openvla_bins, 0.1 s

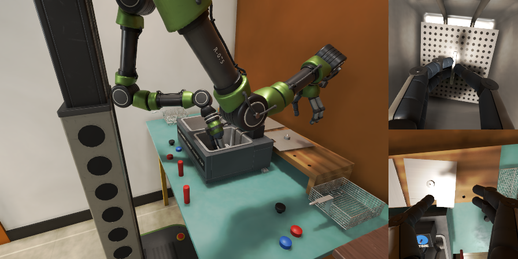R 442 -53 816, 18 87 46, 35 38 -86, 68, tips 0 -43 146, 12 42 147, -12 42 147. L 113 88 910, 23 80 55, 37 45 -81, 0, tips 0 9 145, 12 -8 147, -12 -8 146. Base. Camera 1321, -3 -90 -43

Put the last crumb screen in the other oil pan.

128 128 128 128 128 128 138 128 128 128 128 128 128 128 128 128 128 128 128 128 128 128 0 128 130 129 128 127 129 128 127 129 128 128 128
